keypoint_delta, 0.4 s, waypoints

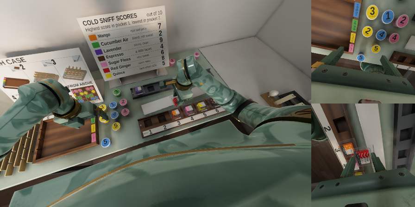R 115 470 272, 1 100 0, -31 0 95, 47. L -274 432 138, 0 100 0, 95 0 30, 110. Base. Camera 574, 0 89 46, 100 0 0

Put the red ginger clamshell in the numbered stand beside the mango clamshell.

R434501433496500506501500491 L500500500 B500500500
